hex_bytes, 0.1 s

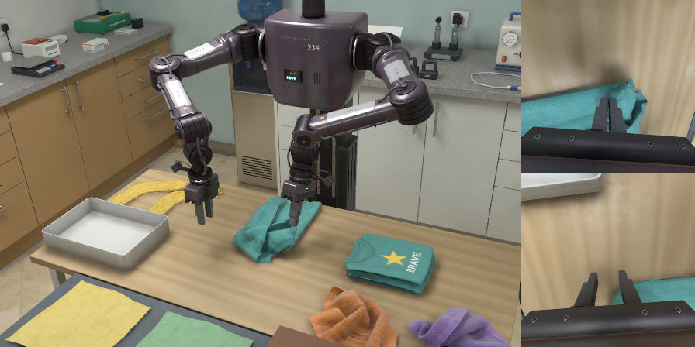R -208 888 1397, 0 100 0, 46 0 89, 32. L 48 903 1375, -19 95 -25, -56 -31 -77, 3. Base. Camera 985, -2 47 88, 100 5 0

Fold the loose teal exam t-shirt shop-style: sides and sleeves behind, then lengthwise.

800800800800800800B527EA7867D17D37E285DF81800800800
